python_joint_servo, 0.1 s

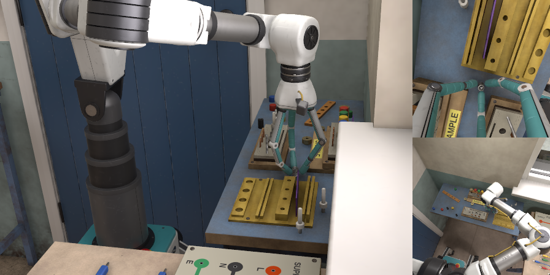R joints 108 52 -114 115 91 -74 -104, 560 -240 20, 0 0 -100, -97 26 0, 18, tips 0 -15 200, 13 7 200, -13 8 199. Torso joints 280. Base. Camera 668 -1287 569, -25 88 -41, 97 25 -7
arm.servo_j([1.882, 0.909, -1.985, 2.006, 1.585, -1.300, -1.812])
arm.gripper.move(0.018)
arm.move_thumb(0.000, -0.015, 0.200)
arm.move_index(0.013, 0.007, 0.200)
arm.move_middle(-0.013, 0.008, 0.199)
torso.move(0.280)
base.move(0.000, 0.000, 0.000)

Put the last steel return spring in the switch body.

arm.servo_j([1.881, 0.910, -1.986, 2.008, 1.582, -1.298, -1.811])
arm.gripper.move(0.016)
arm.move_thumb(0.000, -0.012, 0.200)
arm.move_index(0.010, 0.006, 0.200)
arm.move_middle(-0.010, 0.006, 0.199)
